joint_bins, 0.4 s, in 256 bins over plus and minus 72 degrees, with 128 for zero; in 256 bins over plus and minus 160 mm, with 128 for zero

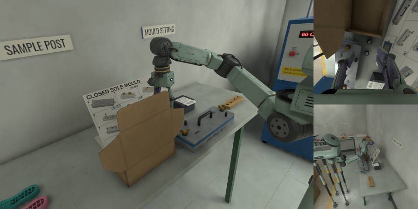R joints 22 111 -68 94 -66 109 -23, 637 230 204, 0 1 -100, 98 21 1, 60. Torso joints 558. Base. Camera 123 647 531, 73 -53 -44, -62 -78 -9

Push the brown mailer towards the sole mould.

130 129 129 127 129 129 126 127 128 128 128 128
